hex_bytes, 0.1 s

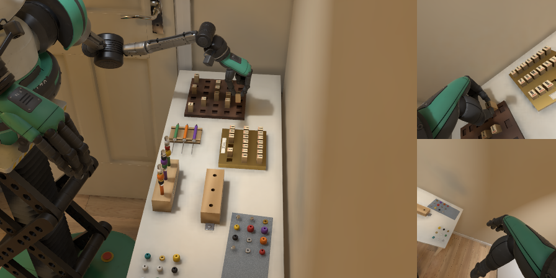R -256 556 591, -1 100 0, 95 1 -31, 96, tips 15 -12 123, 21 106 124, 4 106 125, -13 107 122, -28 104 102. L 93 936 1279, 1 100 0, -100 1 10, 4, tips 15 -32 124, 16 -58 126, 7 -44 65, -10 -41 58, -21 -40 52. Base. Camera 1036, 0 66 75, 100 0 0

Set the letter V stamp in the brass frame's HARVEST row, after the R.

8008008008008008000008008008008008008008008008008008008008008008009258197FB800800800FFF800800800800800800800800800800800800800800800800800800
